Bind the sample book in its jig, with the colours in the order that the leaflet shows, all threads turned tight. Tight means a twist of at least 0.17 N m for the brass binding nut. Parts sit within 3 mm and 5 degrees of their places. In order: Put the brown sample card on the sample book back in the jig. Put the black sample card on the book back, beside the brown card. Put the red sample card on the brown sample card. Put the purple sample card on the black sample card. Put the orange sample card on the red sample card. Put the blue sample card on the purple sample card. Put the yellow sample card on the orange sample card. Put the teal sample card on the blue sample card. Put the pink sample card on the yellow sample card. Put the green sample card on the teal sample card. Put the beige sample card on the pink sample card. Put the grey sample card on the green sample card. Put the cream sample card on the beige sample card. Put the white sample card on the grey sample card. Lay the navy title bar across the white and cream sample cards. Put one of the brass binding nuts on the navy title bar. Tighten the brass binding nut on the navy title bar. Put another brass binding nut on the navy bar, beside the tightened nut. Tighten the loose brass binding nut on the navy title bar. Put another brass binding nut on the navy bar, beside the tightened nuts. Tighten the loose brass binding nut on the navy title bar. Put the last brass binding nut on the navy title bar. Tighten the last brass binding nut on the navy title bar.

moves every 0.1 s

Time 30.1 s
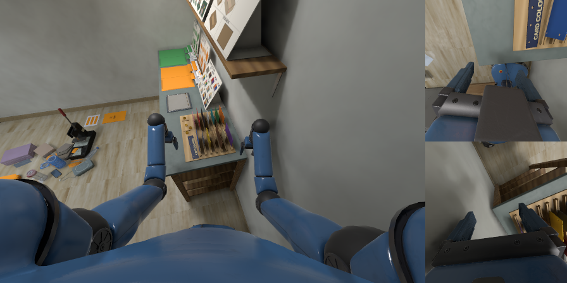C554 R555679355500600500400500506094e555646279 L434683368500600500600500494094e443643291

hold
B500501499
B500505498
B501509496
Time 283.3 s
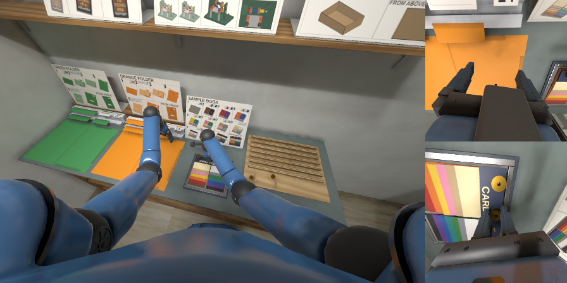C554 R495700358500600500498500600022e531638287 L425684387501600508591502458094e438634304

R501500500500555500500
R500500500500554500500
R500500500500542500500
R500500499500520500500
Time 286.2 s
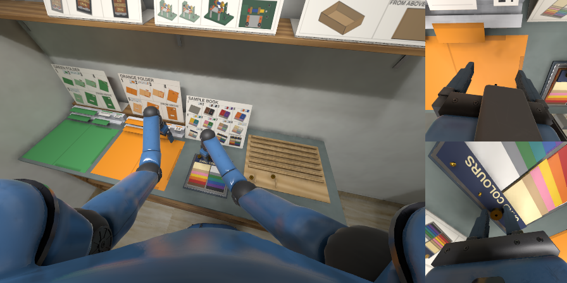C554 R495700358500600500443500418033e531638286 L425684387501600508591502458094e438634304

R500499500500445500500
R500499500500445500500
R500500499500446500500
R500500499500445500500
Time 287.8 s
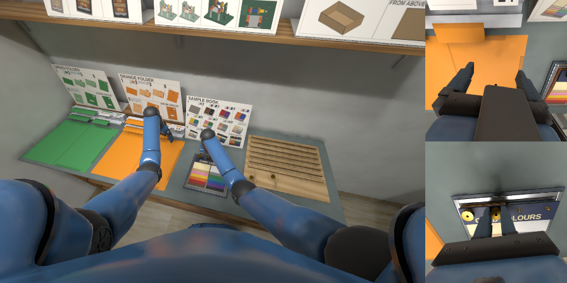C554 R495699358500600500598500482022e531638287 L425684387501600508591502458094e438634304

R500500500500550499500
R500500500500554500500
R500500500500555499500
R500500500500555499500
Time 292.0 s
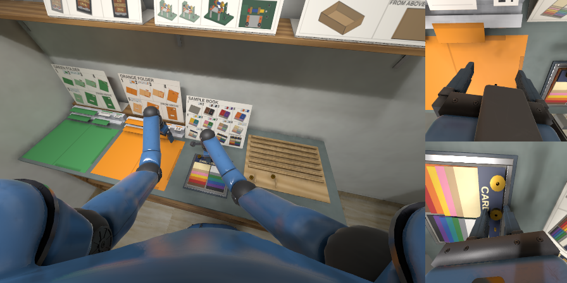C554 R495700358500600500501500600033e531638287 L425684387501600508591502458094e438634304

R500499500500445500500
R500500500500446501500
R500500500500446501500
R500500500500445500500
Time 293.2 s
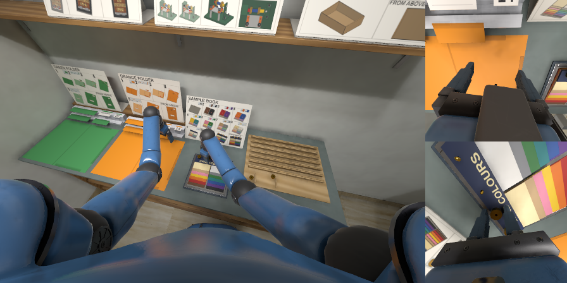C554 R495700358500600500443500418033e531638287 L425684387501600508591502458094e438634304

R500500499501446500500
R500500500500446500500
R500500500500445500500
R500500500500445500500
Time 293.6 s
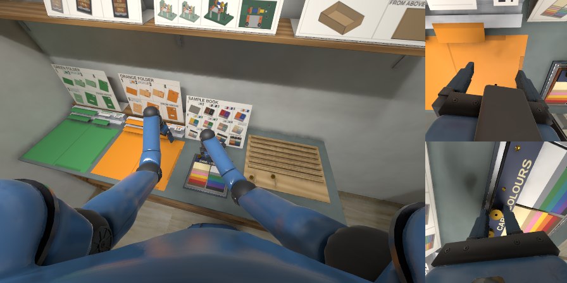C554 R495700358500600500534500406033e531638287 L425684387501600508591502458094e438634304

R500500500500445500500
R500499500500446500500
R501499500500446500500
R500499500500449500479
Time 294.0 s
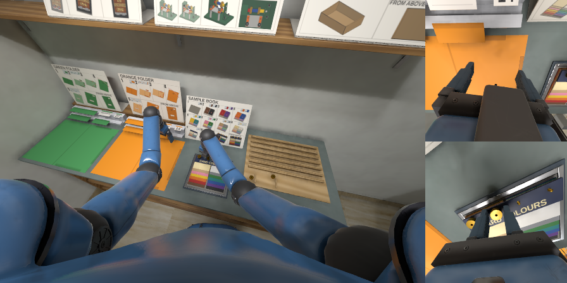C554 R495700358500600500593500462033e531638287 L425684387501600508591502458094e438634304

R500500499500468500500
R500500499
hold
R500500500500504501500
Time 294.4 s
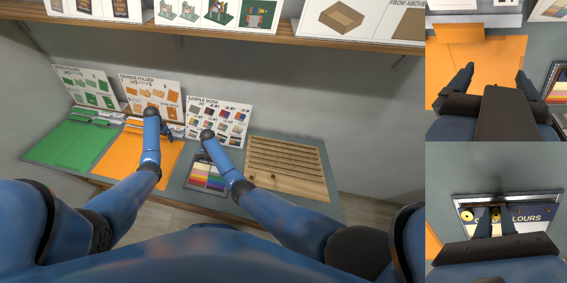C554 R495700358500600500599500490023e531638287 L425684387501600508591502458094e438634304

R500500500500523500500
R500500500500544500500
R500500500500554500500
R500500500500555500500
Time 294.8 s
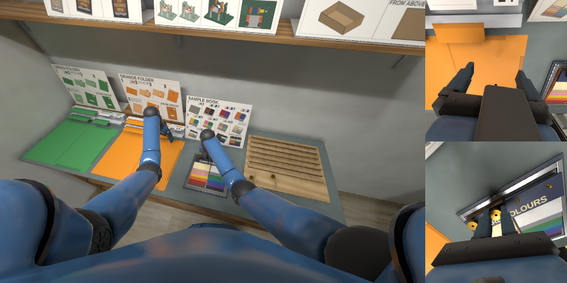C554 R495700358500600500578500438022e531638287 L425684387501600508591502458094e438634304

R500500500500554500500
R500500500500555500500
R500500500500555500500
R500500500500555500500
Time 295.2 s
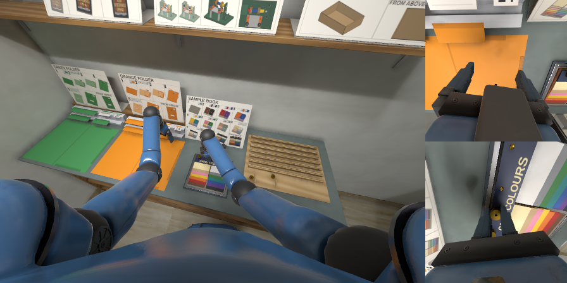C554 R495700358500600500506500400022e531638287 L425684387501600508591502458094e438634304

R500500500500555500500
R500500500500554500500
R500500500500554500500
R500500500500555500500
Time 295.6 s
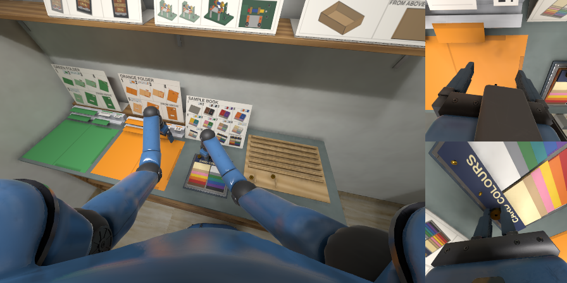C554 R495700358500600500429500429022e531638287 L425684387501600508591502458094e438634304

R500500500500555500500
R500500500499555500500
R500500500499555500500
R500500500500555500500
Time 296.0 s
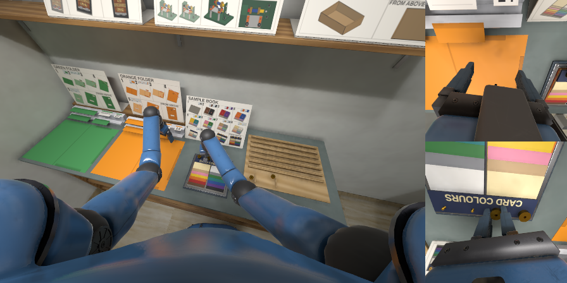C554 R495700358500600500400500506022e531638287 L425684387501600508591502458094e438634304

R500500500500555500500
R500500500500555500500
R500500500500554500500
R500500500500555500500
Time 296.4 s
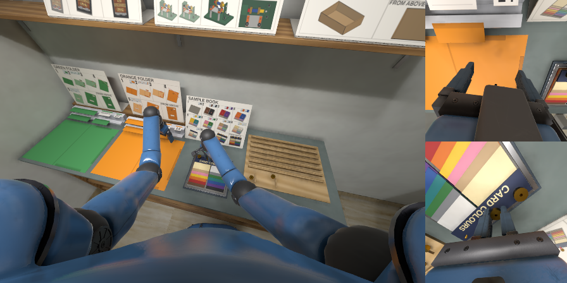C554 R495700358500600500438500579022e531638287 L425684387501600508591502458094e438634304

R500500500500555500500
R500500500500555500500
R500500500499555500500
R500500500499554500500
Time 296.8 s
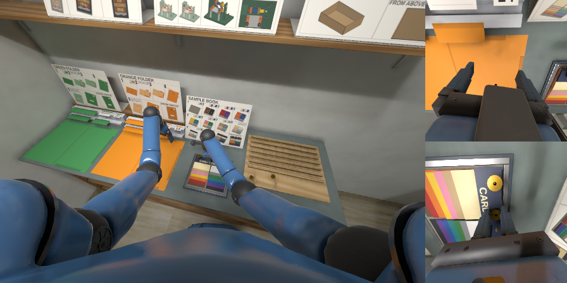C554 R495700358500600500519500598022e531638287 L425684387501600508591502458094e438634304

R500500500500554500500
R500500500500551500500
R500500500500532500500
hold
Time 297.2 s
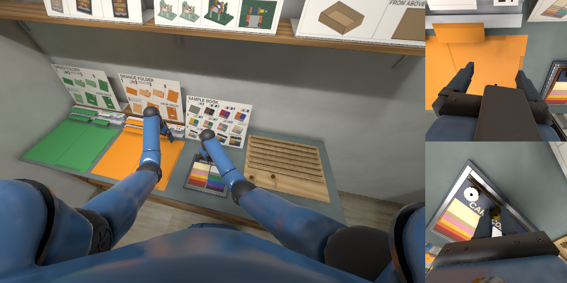C554 R495700358500600500577500564022e531638287 L425684387501600508591502458094e438634304

hold
R500500500500500500500
R500500500500500500511
hold
hold
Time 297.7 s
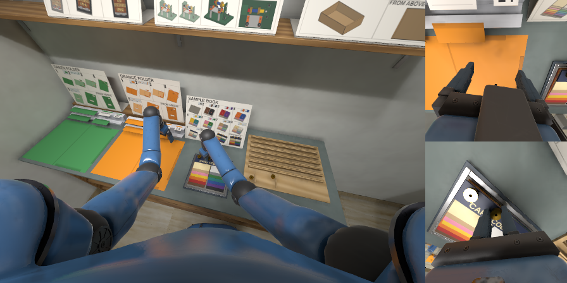C554 R495700358500600500578500563032e531638287 L425684387501600508591502458094e438634304

hold
R500500500500496500500
R500500500500478500500
R500499499500459500500
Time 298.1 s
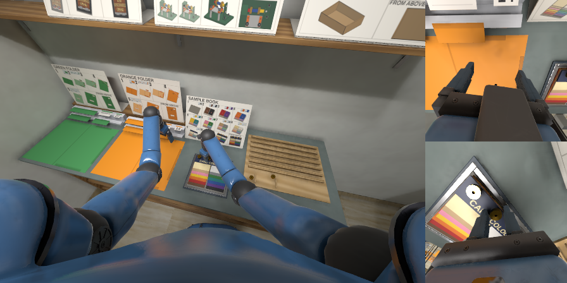C554 R495700358500600500561500580033e531638287 L425684387501600508591502458094e438634304

R500499499500451500500
R500500500500450500500
R500500500500449500500
R500499500500449500500
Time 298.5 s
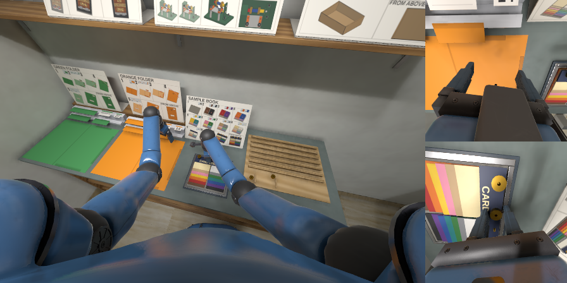C554 R495700358500600500497500600033e531638287 L425684387501600508591502458094e438634304

R500499500500449500500
R500500500500449500500
R500500499500450500500
R500499499500450500500
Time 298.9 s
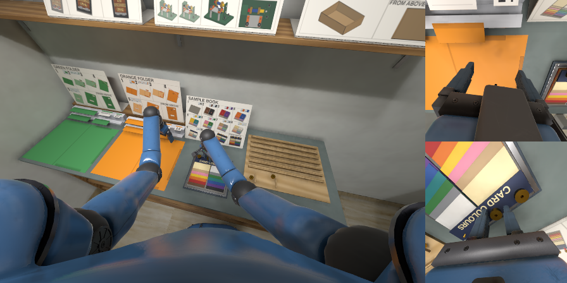C554 R495700358500600500421500561033e531638287 L425684387501600508591502458094e438634304

R500499500500449500500
R500500500500449500500
R500500500500449500500
R500500500500449500500
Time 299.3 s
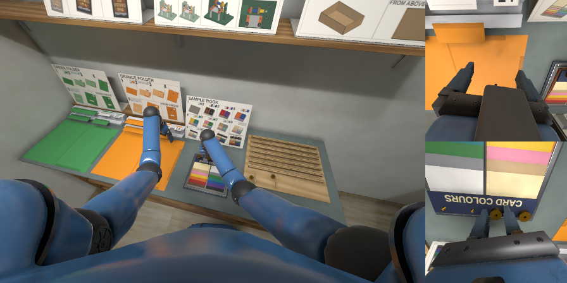C554 R495700358500600500401500487033e531638286 L425684387501600508591502458094e438634304

R500499500500449500500
R500499500500450500500
R500499500500450500500
R500500499500449500500
